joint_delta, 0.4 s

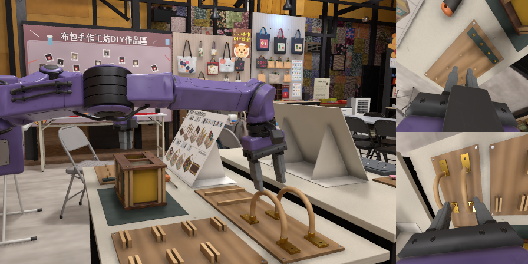R joints 104 46 65 50 -49 -88 -57, 663 -466 134, 21 -2 -98, -97 11 -21, 53. L joints 123 52 53 104 -47 -90 9, 503 254 118, 0 0 -100, -88 -48 0, 22. Torso joints 683. Base. Camera 143 -1082 363, 46 88 -14, 89 -46 0

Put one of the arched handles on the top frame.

R480506488516485542499500 B500500500
